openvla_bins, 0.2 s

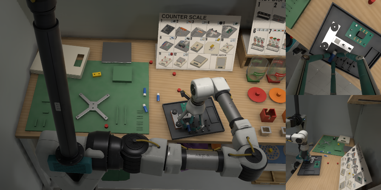R 221 144 1565, -4 59 81, 98 -13 15, 27, tips 0 -19 200, 18 10 200, -18 10 200. Base. Camera 2161, 5 -59 -81

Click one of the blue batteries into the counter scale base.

128 127 127 128 128 128 39 128 128 128 128 128 128 128 128 128 128 128 128
